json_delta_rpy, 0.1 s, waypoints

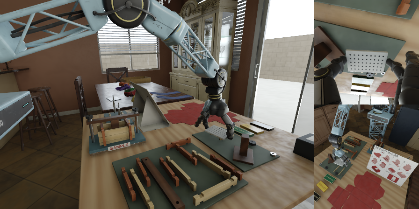R 970 -20 73, 20 3 -98, -17 99 0, 112, tips 0 -69 176, 30 112 167, 0 66 178, -30 111 168. Base. Camera 411 -574 439, 37 88 -29, 92 -40 -4

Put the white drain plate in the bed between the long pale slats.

{"arm": {"position": {"x": -0.2, "y": -0.5, "z": 81.2}, "rotation": {"roll": 0.3, "pitch": 0.0, "yaw": -0.4}, "grip": 0.64, "thumb": {"thumb_x": 0.0, "thumb_y": 4.2, "thumb_z": 0.3}, "index": {"index_x": 0.0, "index_y": -2.6, "index_z": 2.0}, "middle": {"middle_x": 0.0, "middle_y": -6.4, "middle_z": 0.4}, "ring": {"ring_x": 0.0, "ring_y": -5.7, "ring_z": 2.6}}, "base": {"forward": 0.2, "left": 0.0, "turn_left": 0.0}}
